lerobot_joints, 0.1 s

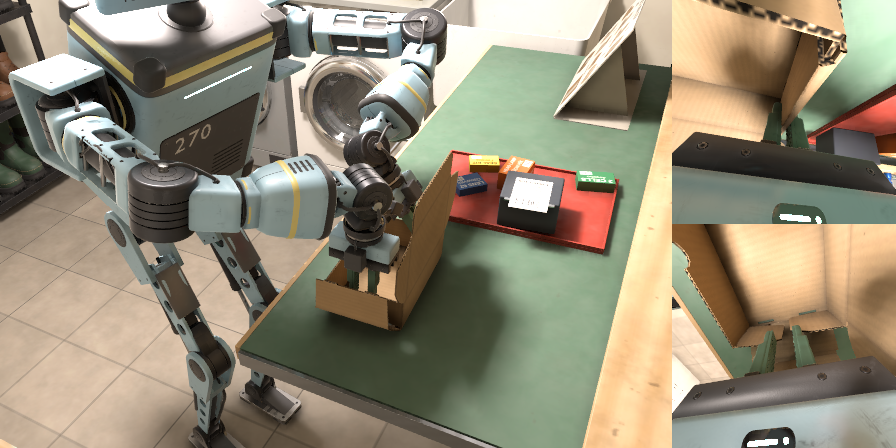R joints 113 16 -102 79 93 -80 -40, 536 -61 896, -4 -2 -100, 97 22 -4, 24. L joints 115 32 -116 116 43 -77 -70, 521 160 876, 57 14 -81, -23 97 1, 8. Torso joints 438. Base. Camera 1069 -723 1662, -54 60 -59, 77 63 -5
{"right_j1.pos": 112.7, "right_j2.pos": 15.5, "right_j3.pos": -101.8, "right_j4.pos": 79.0, "right_j5.pos": 93.4, "right_j6.pos": -80.2, "right_j7.pos": -39.7, "right_grip.pos": 22, "left_j1.pos": 114.5, "left_j2.pos": 32.4, "left_j3.pos": -115.5, "left_j4.pos": 115.7, "left_j5.pos": 43.5, "left_j6.pos": -76.8, "left_j7.pos": -70.3, "left_grip.pos": 7, "t1.pos": 438.1, "forward.pos": 0.0, "left.pos": 0.0, "turn_left.pos": 0.0}

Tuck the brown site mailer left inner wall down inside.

{"right_j1.pos": 112.1, "right_j2.pos": 15.4, "right_j3.pos": -102.1, "right_j4.pos": 78.7, "right_j5.pos": 93.2, "right_j6.pos": -79.7, "right_j7.pos": -39.8, "right_grip.pos": 23, "left_j1.pos": 114.5, "left_j2.pos": 33.4, "left_j3.pos": -115.4, "left_j4.pos": 115.9, "left_j5.pos": 43.5, "left_j6.pos": -75.6, "left_j7.pos": -70.7, "left_grip.pos": 0, "t1.pos": 437.8, "forward.pos": 0.0, "left.pos": 0.0, "turn_left.pos": 0.0}
